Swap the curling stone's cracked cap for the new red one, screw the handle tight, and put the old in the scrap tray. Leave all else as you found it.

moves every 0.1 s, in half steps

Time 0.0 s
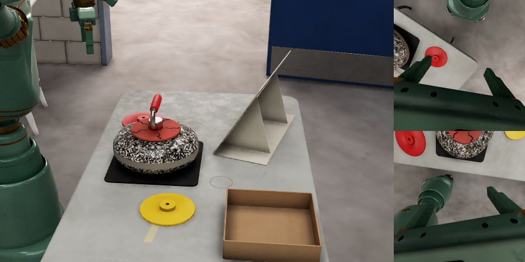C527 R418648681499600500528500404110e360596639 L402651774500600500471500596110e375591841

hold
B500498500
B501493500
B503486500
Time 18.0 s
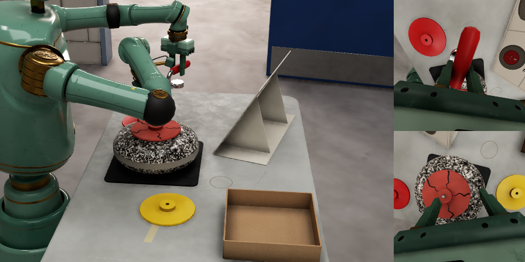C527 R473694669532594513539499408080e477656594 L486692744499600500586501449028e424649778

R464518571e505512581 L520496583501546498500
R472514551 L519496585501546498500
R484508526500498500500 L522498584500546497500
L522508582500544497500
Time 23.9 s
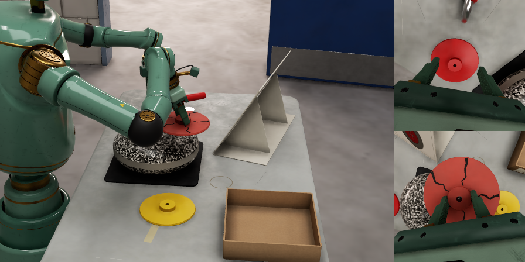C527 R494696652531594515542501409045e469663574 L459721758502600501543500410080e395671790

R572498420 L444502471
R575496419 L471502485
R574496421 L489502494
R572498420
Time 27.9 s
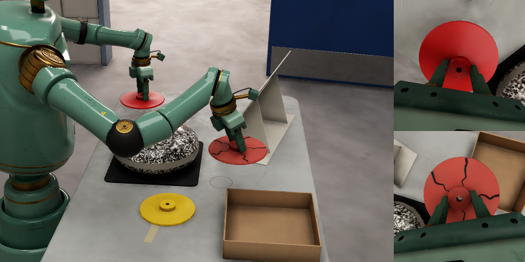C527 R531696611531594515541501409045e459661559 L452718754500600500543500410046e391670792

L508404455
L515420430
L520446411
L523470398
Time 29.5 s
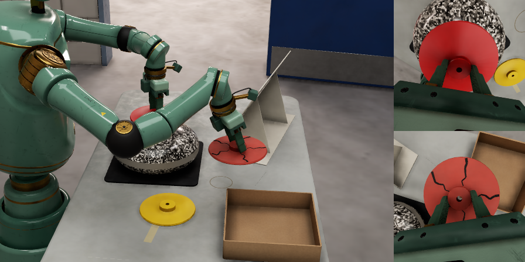C527 R531696611531594515541501409045e459661558 L470703680500600500543500410046e441660745

hold
hold
L500510503
L500520503
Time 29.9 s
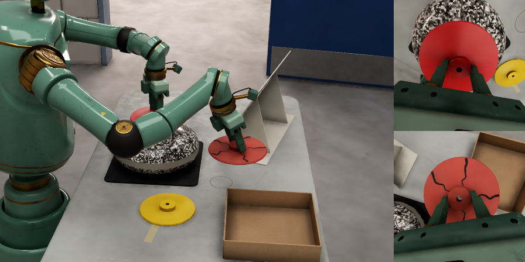C527 R531696611531594515541501409045e459661558 L470705681500600500543500410046e441661745

R500498500 L499522502
L498518499
L498510499
hold
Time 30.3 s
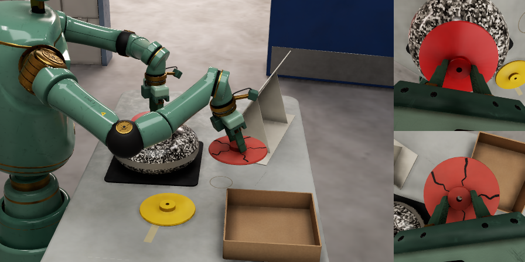C527 R531696611531594515541501409045e459661559 L470708681500600500543500410046e440664745

hold
hold
L499506502
L500514500
L500520500
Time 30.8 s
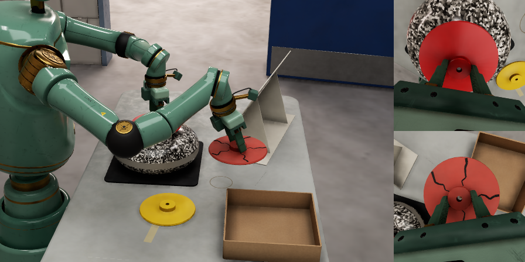C527 R531696611531594515541501409045e459661559 L470711681500600500543500410046e440666745

L500522500
L499520502
L499514502
L500506500
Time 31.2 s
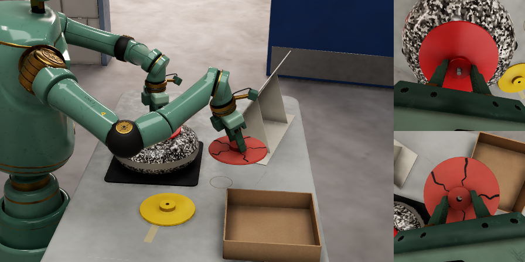C527 R531696611531594515541501409045e459661559 L470714681500600500543500410046e438669744

hold
hold
L500498500
L500498500500500500514
hold
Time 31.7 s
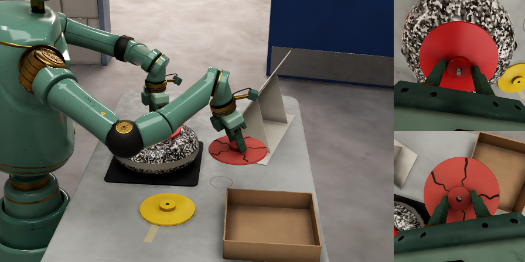C527 R531696611531594515541501409045e459661559 L470714681500600500543500410054e438669744

hold
hold
L497494500
L499470502e507482501
L500446510502500501505e511464509
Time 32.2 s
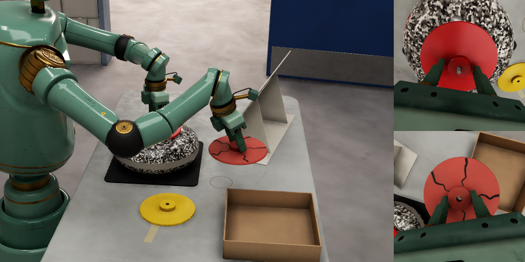C527 R531696611531594515541501409045e459661559 L470712681500600500543500410060e439667745

L507448542
L518466576500500500500
L525484597
L525494602
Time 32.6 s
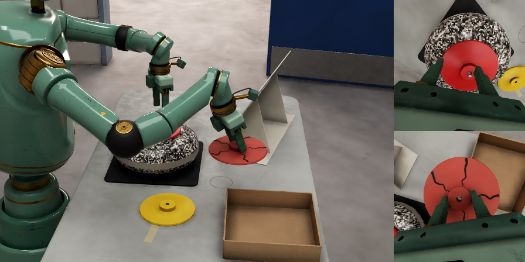C527 R531696611531594515541501409045e459661559 L474704695500600500543500410065e437662755

L524498604
L524500604e465510554
L526500605e465512546
L527500604
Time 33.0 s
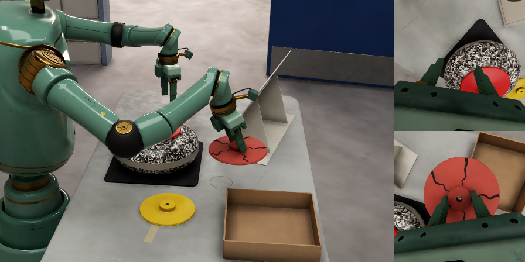C527 R531696611531594515541501409045e459661558 L479704718500600500543500410065e429664767

L527498604
L524498604
L524498604
L527500604500500497500
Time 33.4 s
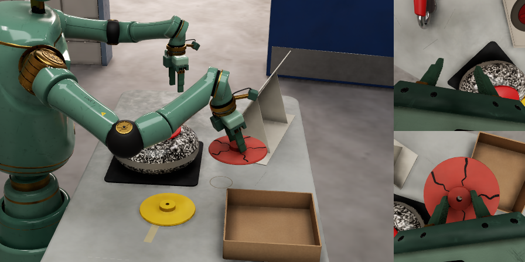C527 R531696611531594515541501409045e459661558 L485704741499600500543500410065e424663774

L527500604
L527498604
L527500604
L525506600
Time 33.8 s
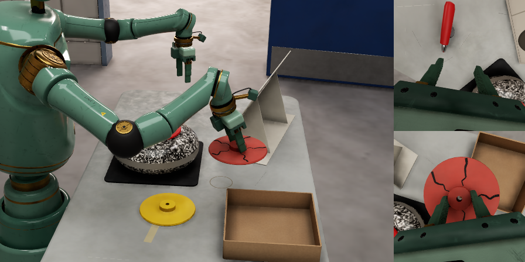C527 R531696611531594515541501409045e459661558 L490704763499600499543500410065e421663777

L521536579
L514566552
L508572525
L502556507
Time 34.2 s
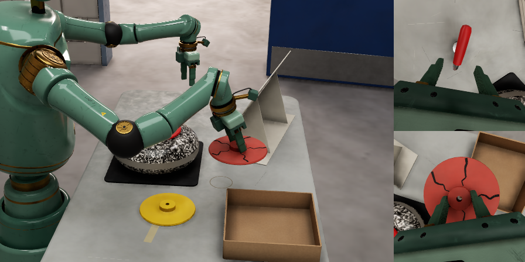C527 R531696611531594515541501409045e459661558 L493715776499600499543500410065e422667774

L501530498503500497500
L500510497
hold
hold
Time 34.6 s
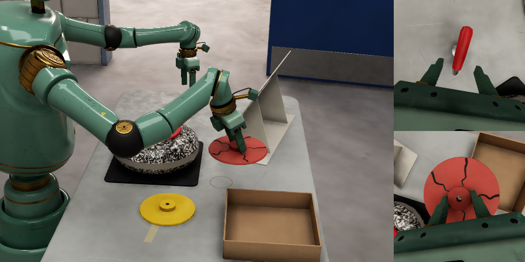C527 R531696611531594515541501409045e459661559 L493719776500600500543500410065e421669774

L500518500
L500540500
L500554497
L500558497
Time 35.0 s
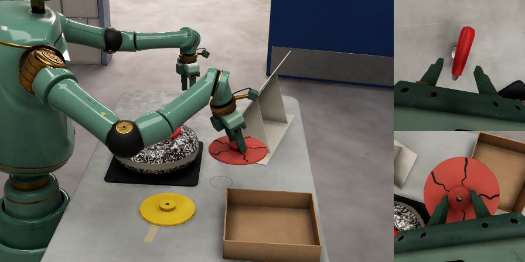C527 R531696611531594515541501409045e459661559 L493727776500600500543500410065e422671772

L500550497
L500536500
L500518500
L497504500501498498500
